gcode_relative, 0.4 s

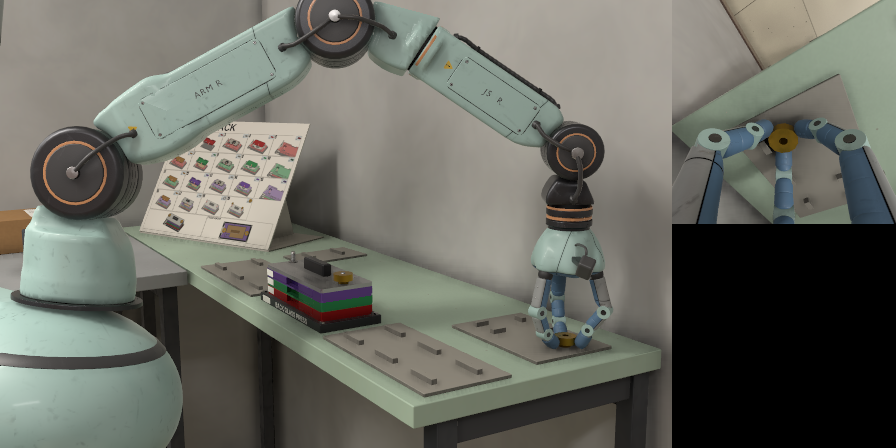R 360 -489 20, 0 0 -100, -14 99 0, 25, tips 0 -21 147, 18 10 147, -17 10 147. Base. Camera -693 -953 374, 76 62 -17, 63 -78 -2

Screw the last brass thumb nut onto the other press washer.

G91 G1 X0.0 Y0.0 Z13.2 A0.0 B0.0 C0.0 S7.5
M100 (thumb) 0.0 14.3 -7.9
M100 (index) -17.5 -9.9 -11.8
M100 (middle) 17.0 -10.1 -12.2
